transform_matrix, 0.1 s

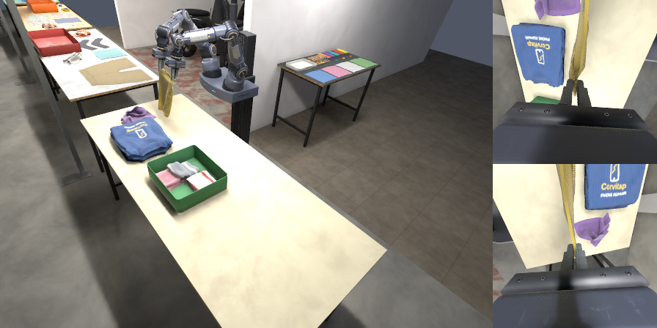R 566 23 350, 23 0 -97, 97 1 23, 4. L 565 198 350, 23 0 -97, -97 -1 -23, 9. Base. Camera 1264 1683 1045, -52 -56 -64, -77 63 8
right matrix: -0.011 0.974 0.226 0.566 1.000 0.012 0.000 0.023 -0.002 0.226 -0.974 0.350; gripper: 0.004
left matrix: 0.009 -0.974 0.228 0.565 -1.000 -0.010 -0.002 0.198 0.004 -0.228 -0.974 0.350; gripper: 0.009
base: 0.000 0.000 0.000

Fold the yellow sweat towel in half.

right matrix: -0.005 0.972 0.234 0.578 1.000 0.005 -0.002 0.024 -0.003 0.234 -0.972 0.358; gripper: 0.000
left matrix: 0.003 -0.971 0.239 0.578 -1.000 -0.004 -0.002 0.199 0.003 -0.239 -0.971 0.360; gripper: 0.006
